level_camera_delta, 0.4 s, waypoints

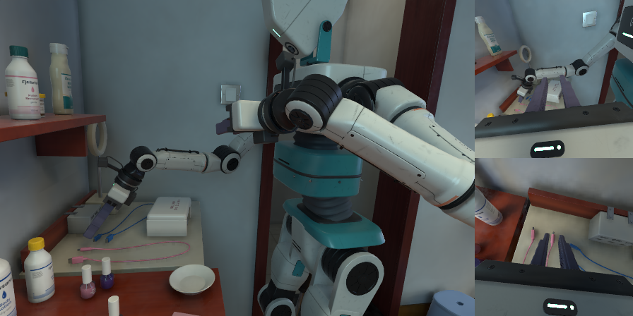R -406 374 716, -55 82 -14, -25 0 97, 23. L -17 50 596, -47 23 85, 88 0 48, 30. Base. Camera 436, 1 19 98, 100 -5 0

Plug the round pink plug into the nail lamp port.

R489545497499499501500 L500500500500500500499
